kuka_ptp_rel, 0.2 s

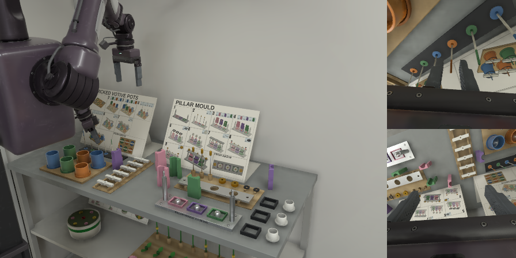R joints 148 -13 -135 84 -29 61 -161, 472 85 421, 0 0 -100, 0 100 0, 110. L joints 73 69 -104 79 -42 6 68, 512 430 71, 26 -17 -95, 55 83 0, 26. Torso joints 872. Base. Camera -325 -970 729, 69 63 -37, 67 -75 -3

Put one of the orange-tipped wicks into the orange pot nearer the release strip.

R: PTP_REL {A1 0.03, A2 0.03, A3 0.02, A4 0.05, A5 -0.01, A6 -0.02, A7 0.01}
L: PTP_REL {A1 0.00, A2 0.03, A3 0.00, A4 0.05, A5 0.00, A6 -0.03, A7 0.01}
L: GRIP(0.0)
